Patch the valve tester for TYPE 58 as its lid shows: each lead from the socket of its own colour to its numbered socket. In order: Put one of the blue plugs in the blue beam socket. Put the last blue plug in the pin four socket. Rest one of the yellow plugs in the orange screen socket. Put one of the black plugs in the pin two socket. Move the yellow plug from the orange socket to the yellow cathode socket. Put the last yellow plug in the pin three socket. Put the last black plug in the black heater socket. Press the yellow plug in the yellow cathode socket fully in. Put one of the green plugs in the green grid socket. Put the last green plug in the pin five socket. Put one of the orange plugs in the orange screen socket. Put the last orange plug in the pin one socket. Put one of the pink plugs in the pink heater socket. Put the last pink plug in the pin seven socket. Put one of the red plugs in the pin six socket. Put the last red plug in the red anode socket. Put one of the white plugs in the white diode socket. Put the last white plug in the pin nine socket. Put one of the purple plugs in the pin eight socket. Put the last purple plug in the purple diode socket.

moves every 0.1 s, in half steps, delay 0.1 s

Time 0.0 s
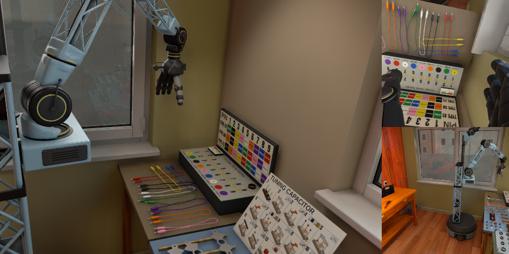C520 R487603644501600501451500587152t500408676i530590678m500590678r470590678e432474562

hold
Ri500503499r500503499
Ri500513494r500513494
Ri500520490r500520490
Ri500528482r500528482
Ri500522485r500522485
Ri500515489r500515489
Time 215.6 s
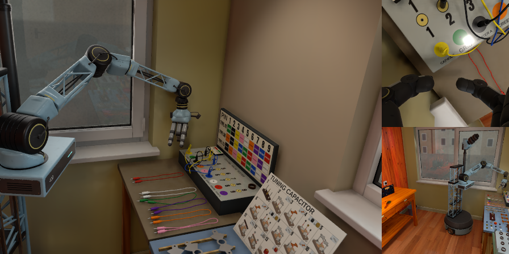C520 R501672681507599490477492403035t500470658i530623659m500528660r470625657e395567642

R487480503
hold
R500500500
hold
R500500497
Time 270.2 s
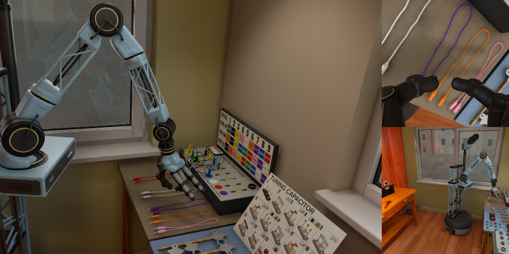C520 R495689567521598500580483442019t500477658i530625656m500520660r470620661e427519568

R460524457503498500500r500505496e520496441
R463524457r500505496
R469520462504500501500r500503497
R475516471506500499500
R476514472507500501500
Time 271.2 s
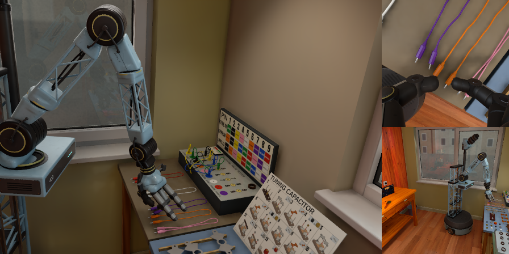C520 R481698551522597509580487442019t500477658i530625657m500520660r470622659e436520534

R479514475510498500500e508516418
R479514475510498500500
R479512475510500500500
R481510482510500500500
R489506488
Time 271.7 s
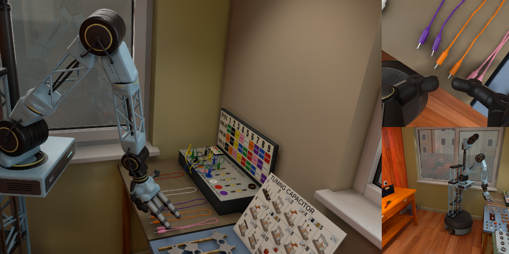C520 R475702544522596517581492442019t500477658i530625657m500520660r470622659e438524509

hold
hold
hold
R508502506497506503500
R516504516495512506500
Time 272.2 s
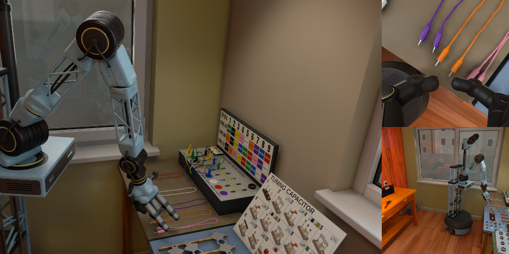C520 R475702544521596518581493442019t500477658i530625657m500520660r470622659e438525507

R519506524492514506500
R519504521491514505500
R517502517491514505500
R519502518493512505500
R517502517493512505500
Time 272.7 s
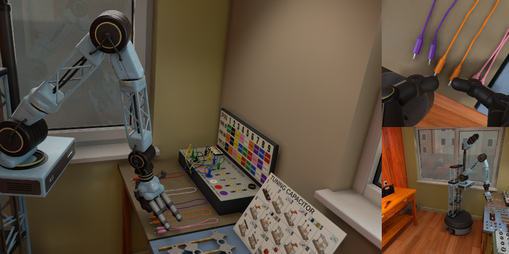C520 R479703549518598510573493432019t500477658i530625657m500520660r470622659e441524527

R517504517491514505500
R517502520489514504500
R519504521490512502500
R517504520492512504500
R517504517492514504500
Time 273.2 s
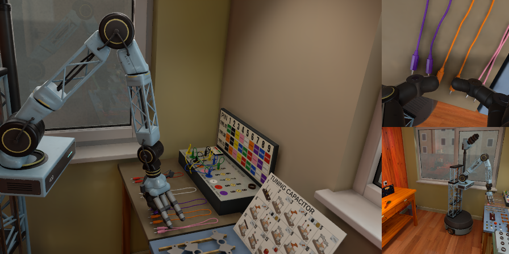C520 R484704553515599501565491424019t500477658i530625657m500520660r470622659e441525549

R517504520489514504500e490516590
R519504521489516504500e489522595
R522504524489516504500e488526599
R524506525487518503500e488530596
R521512522487516503500e492532579
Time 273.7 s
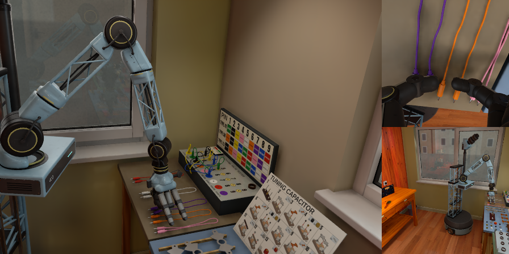C520 R490705560510599490552487416019t500477658i530625657m500520660r470622659e438531577

R514522514492512501500e502536557
R509526508494506501500
R503526505
R498518506
R492510509
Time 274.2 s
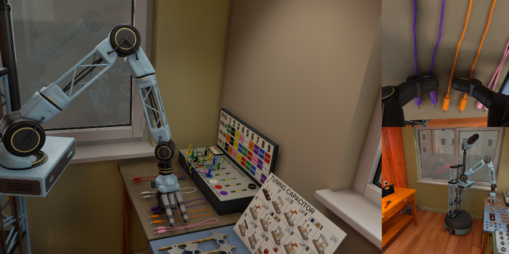C520 R492711562508599485548483414019t500478657i530625657m500520660r470622659e440538586

R487504518
R483504530t500498501
R481500536t500497502
R479496535500500500500
R485488524
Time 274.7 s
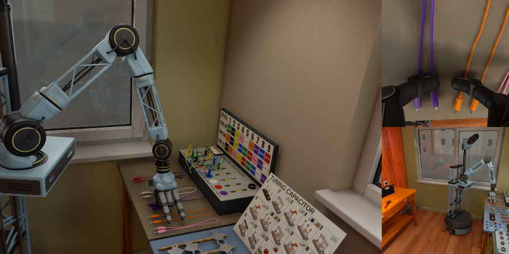C520 R488711569508599486548483414018t500478657i530625657m500520660r470622659e436538591

R491476511501498498500t500497502
R492472494504494498500t500499501
R488478477507486498500
R486486467510482498500t500501499
R485490464510482498500
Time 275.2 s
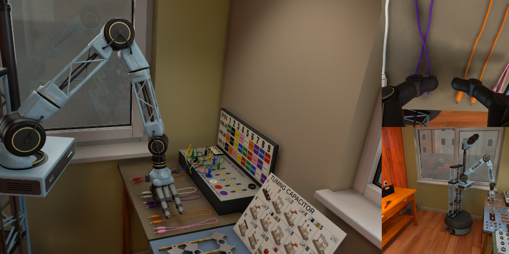C520 R485706568511599489553485417020t500476659i530625657m500520660r470622659e433532586

R486492467511482496500
R487494471511484496500
R489496470510486498500
R489496473508484496500
R487496471508484496500
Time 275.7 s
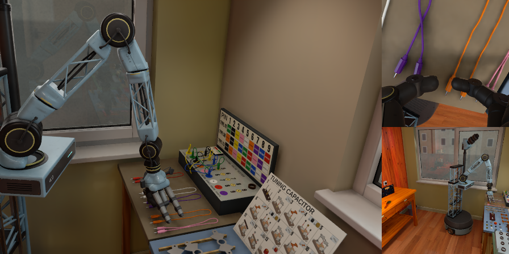C520 R482704559515599500566490426020t500477658i530625657m500520660r470622659e439525558

R487494471509486495500
R489496473511486496500
R489496475511486496500
R489496475509486495500
R489494475509486495500
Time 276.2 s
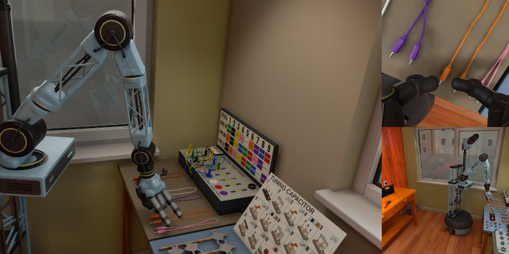C520 R479703553518598509574492434020t500477658i530625657m500520660r470622659e441524538

R490494474509486495500e496502414
R490496471509486495500e493504414
R489496478509488495500e493506421
R493498486
R498500496503498500500
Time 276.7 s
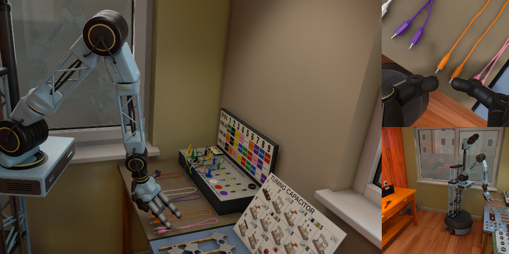C520 R477702547522596519581493442020t500477658i530625657m500520660r470622659e439524515

hold
hold
R503502503496510505500
R508506509491520508500
R508506515490524509500
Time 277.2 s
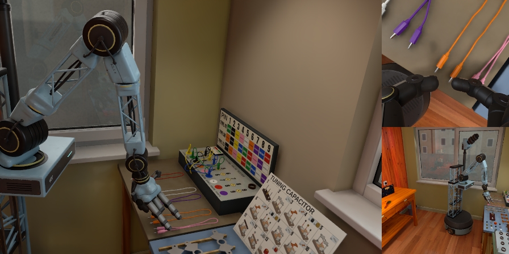C520 R477702547520597517579494439020t500477658i530625657m500520660r470622659e440524516

R508506512488524508500
R508504509489522507500
R510504513489522507500
R509506510489522507500
R509506510488522505500
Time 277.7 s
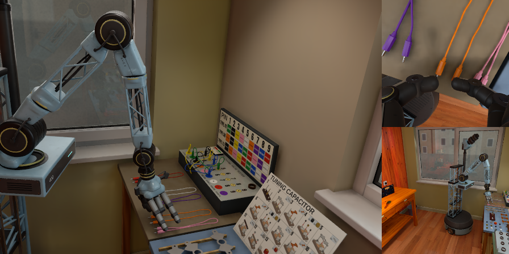C520 R479704550515599505565493424020t500477658i530625657m500520660r470622659e441524539

R508506512488522505500
R508504512488522505500
R509506510488524505500e491516592
R509508510486524504500e492522587
R509516510485524503500
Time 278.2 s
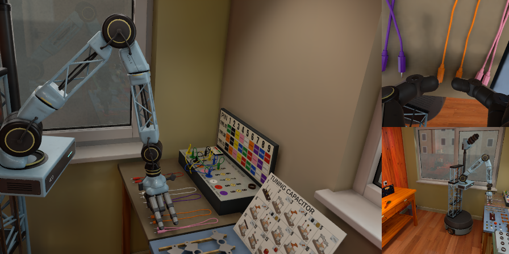C520 R482706553510599492548489413020t500477658i530625657m500520660r470622659e440527562

R508522512487522503500t500502500m500499500r500503497
R505526509492512501500t500502499i500499501m500497499r500502498
R502524501t500503499i500496504m500494498r500499501
R498518499t500501500i500499500m500499500r500503497
R498512499500500500500m500499501
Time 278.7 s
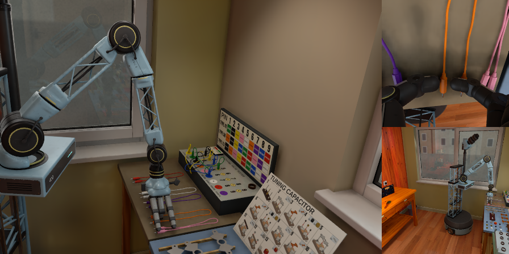C520 R483712554507598484537483409014t500479657i530622659m500516659r470621661e441535578

R500506500t500504501i500502498m500497501
Rm500496501
Rt500504501m500495500
Rt500503501m500495500
Rt500499501m500499500
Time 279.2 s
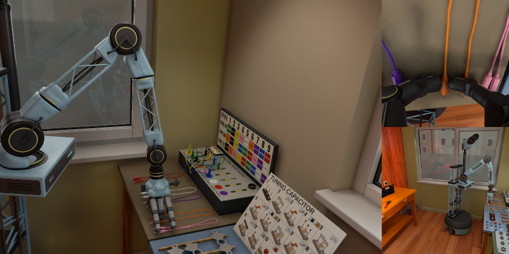C520 R483712555507599484537483409007t500483657i530625657m500513661r470621660e442535578

Rt500501499i500497502m500495497r500502498
Ri500495504r500501499
Rt500502499i500494505m500494497r500500499
R500500497m500495498r500501499
R501494498i500496503r500501499
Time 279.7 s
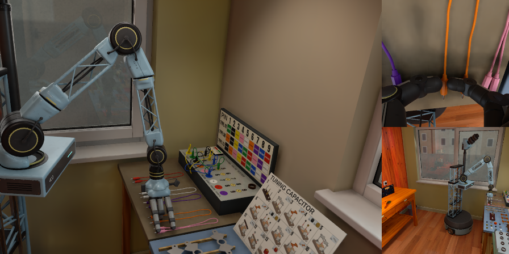C520 R483712554507599484537483409006t500483657i530619662m500512660r470617664e442535578

R501484498
R500474500i500498502
R497464500
R498458499
R500462500
